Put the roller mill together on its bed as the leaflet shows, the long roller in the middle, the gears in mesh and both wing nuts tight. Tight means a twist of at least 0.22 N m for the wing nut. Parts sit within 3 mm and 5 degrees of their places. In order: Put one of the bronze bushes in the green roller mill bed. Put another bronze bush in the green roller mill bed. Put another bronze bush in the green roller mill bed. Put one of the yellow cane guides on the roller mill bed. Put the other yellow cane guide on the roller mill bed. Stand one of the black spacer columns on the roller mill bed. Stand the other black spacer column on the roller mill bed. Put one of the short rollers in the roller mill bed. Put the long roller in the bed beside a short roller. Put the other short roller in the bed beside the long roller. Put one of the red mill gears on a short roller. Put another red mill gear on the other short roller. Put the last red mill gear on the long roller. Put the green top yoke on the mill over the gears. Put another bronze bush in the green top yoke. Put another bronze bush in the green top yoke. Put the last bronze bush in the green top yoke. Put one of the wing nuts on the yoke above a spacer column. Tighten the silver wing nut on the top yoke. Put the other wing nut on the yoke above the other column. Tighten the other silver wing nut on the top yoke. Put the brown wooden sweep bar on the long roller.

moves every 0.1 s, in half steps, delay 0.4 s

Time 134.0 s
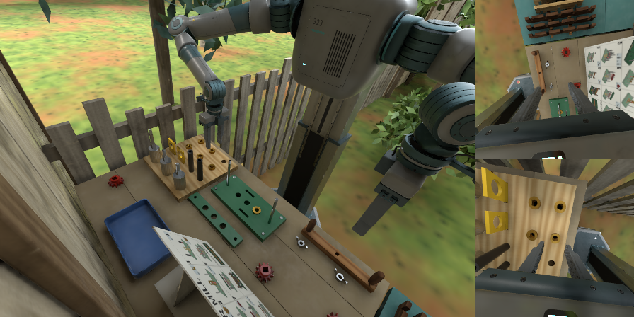C541 R483659449501600500574500567055e444557515 L577599313500600500426500432070e662530300

hold
hold
R502518502
R502536502
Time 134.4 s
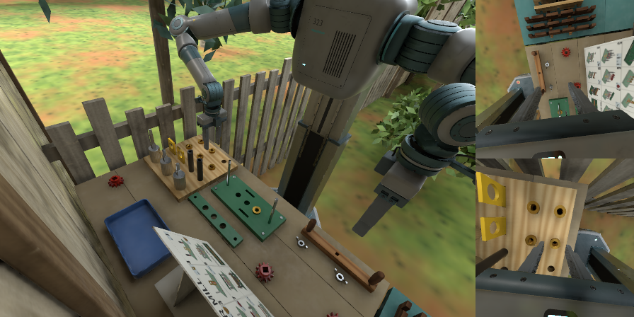C541 R481661450500600500574500567055e445558517 L577599313500600500426500432070e662530300

R504544502
R502534502
R502520502
hold
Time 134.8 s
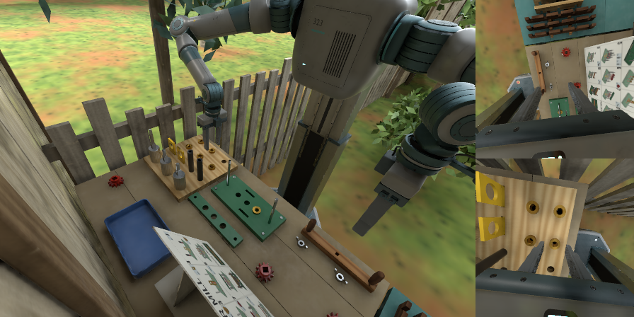C541 R482664450500600500574500567055e445559517 L577599313500600500426500432070e662530300

hold
R502498500500500500460
R502498500500500500460
R500498500500500500460
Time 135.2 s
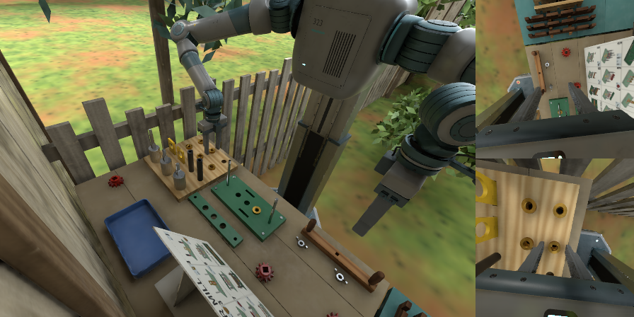C541 R482669450500600500574499567055e446562516 L577599313500600500426500432070e662530300

R500500502500500500490
R500494502500500500490
R502470500500500502490
R509446493e490476497
